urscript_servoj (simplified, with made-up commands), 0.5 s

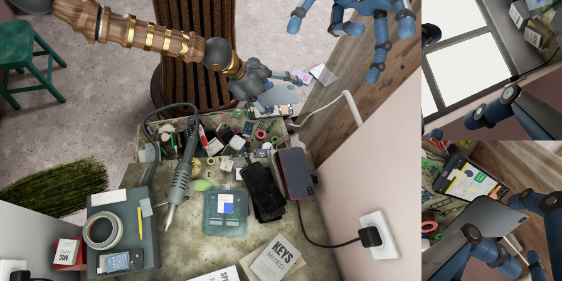R joints 21 57 -117 91 62 -31 -9, 499 200 899, -2 60 -80, 4 80 60, 51, tips 0 34 122, 45 -1 180, 1 104 181, -46 1 180. L joints 76 1 -55 134 49 -82 -4, 648 243 1274, 79 -49 -37, -54 -25 -80, 84, tips 0 -34 132, 100 0 179, 0 -138 161, -99 0 179. Torso joints 586. Camera 1002 -25 1721, -40 3 -92, 10 99 -1
right: servoj([0.3661, 1.0023, -2.0472, 1.5802, 1.0820, -0.5444, -0.1512])
right: rq_move(189)
right: set_thumb([0.000, 0.034, 0.122])
right: set_index([0.045, -0.001, 0.180])
right: set_middle([0.001, 0.104, 0.181])
right: set_ring([-0.046, 0.001, 0.180])
left: servoj([1.3287, 0.0232, -0.9534, 2.3459, 0.8610, -1.4310, -0.0778])
left: rq_move(145)
left: set_thumb([0.000, -0.034, 0.132])
left: set_index([0.100, 0.000, 0.179])
left: set_middle([0.000, -0.138, 0.161])
left: set_ring([-0.099, 0.000, 0.179])
set_torso([0.586])

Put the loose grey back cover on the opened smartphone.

right: servoj([0.2944, 0.9605, -2.0828, 1.4431, 1.1040, -0.4606, -0.2316])
right: set_index([0.035, -0.001, 0.177])
right: set_middle([0.001, 0.105, 0.181])
right: set_ring([-0.035, 0.001, 0.177])
left: servoj([1.3285, 0.0249, -0.9535, 2.3459, 0.8629, -1.4308, -0.0768])
left: set_thumb([0.000, -0.034, 0.131])
left: set_middle([0.000, -0.139, 0.161])
